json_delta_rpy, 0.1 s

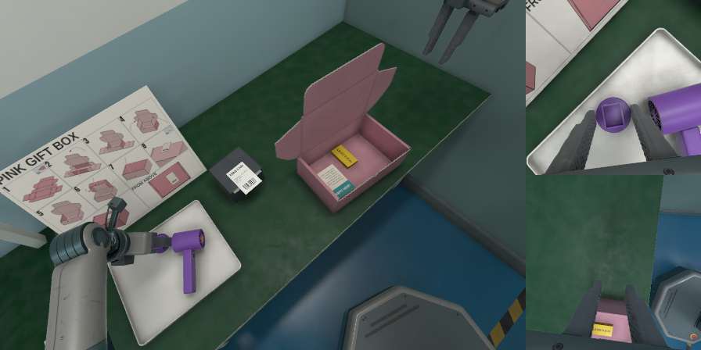R 714 -256 1001, 0 0 -100, -99 -16 0, 35. L 686 589 778, 23 -11 -97, -42 -91 0, 54. Base. Camera 373 322 1441, 48 -11 -87, -42 -90 -12

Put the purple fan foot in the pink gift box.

{}
